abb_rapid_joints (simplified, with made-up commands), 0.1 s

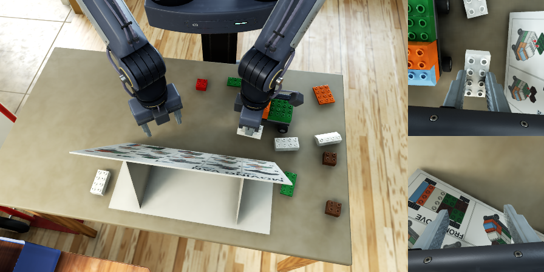R joints 8 50 19 92 -46 52 14, 513 -159 113, 0 0 -100, -42 91 0, 72. L joints -9 57 8 89 -38 46 -64, 508 67 88, 0 0 -100, 96 -29 0, 25. Torso joints 529. Base. Camera 895 -20 773, -47 -5 -88, 0 100 -5
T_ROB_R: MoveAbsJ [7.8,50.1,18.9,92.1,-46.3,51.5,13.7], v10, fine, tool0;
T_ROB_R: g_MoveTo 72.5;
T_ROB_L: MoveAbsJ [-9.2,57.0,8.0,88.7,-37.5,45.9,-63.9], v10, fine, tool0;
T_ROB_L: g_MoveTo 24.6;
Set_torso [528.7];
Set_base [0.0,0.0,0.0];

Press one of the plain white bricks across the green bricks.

T_ROB_L: MoveAbsJ [-6.9,48.3,8.8,95.0,-36.3,47.6,-65.5], v400, fine, tool0;
T_ROB_L: g_MoveTo 13.5;
Set_base [0.1,0.1,0.0];
